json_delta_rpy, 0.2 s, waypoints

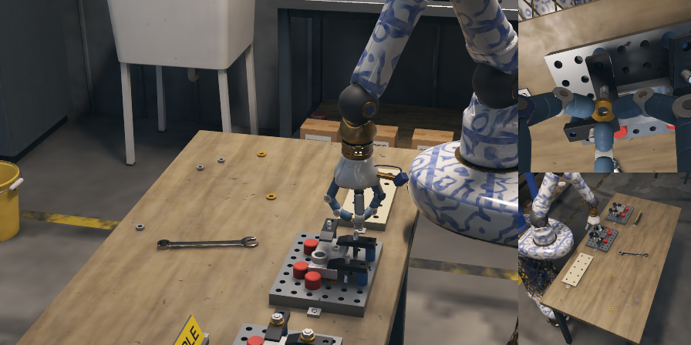R 307 250 106, 0 -1 -100, 68 73 -1, 18, tips 0 -18 132, 14 8 132, -14 7 132. Base. Camera 62 1723 944, 26 -86 -44, -96 -28 -2

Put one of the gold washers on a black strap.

{"arm": {"position": {"x": -0.4, "y": 0.9, "z": -12.2}, "rotation": {"roll": -0.8, "pitch": 0.2, "yaw": 0.0}, "grip": 0.02, "thumb": {"thumb_x": 0.0, "thumb_y": 3.0, "thumb_z": -1.6}, "index": {"index_x": -3.1, "index_y": -1.1, "index_z": -2.0}, "middle": {"middle_x": 3.3, "middle_y": -2.6, "middle_z": -2.1}}, "base": {"forward": 0.1, "left": 0.1, "turn_left": 0.0}}
